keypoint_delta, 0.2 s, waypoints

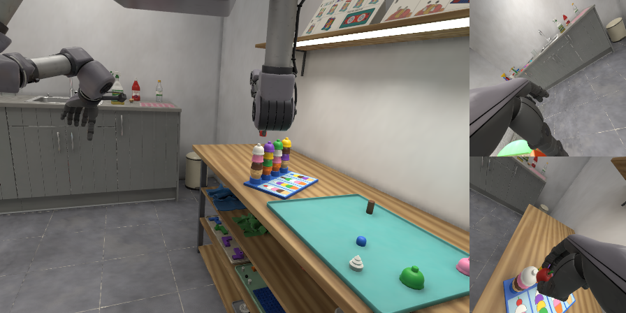R 127 194 1103, -1 100 0, -6 0 100, 22, tips 15 26 125, 22 64 126, 5 63 126, -12 41 60, -27 39 54. L -478 203 922, -22 97 8, 64 21 -74, 96, tips 15 12 123, 26 -105 124, 5 -106 125, -16 -106 122, -40 -102 103. Base. Camera 1211, 2 27 96, 100 -8 0

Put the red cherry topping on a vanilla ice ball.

R493493516498500515501500485t501507499i500497499m500497499r500500500l500500500 L500500499500500501500500501 B500500500
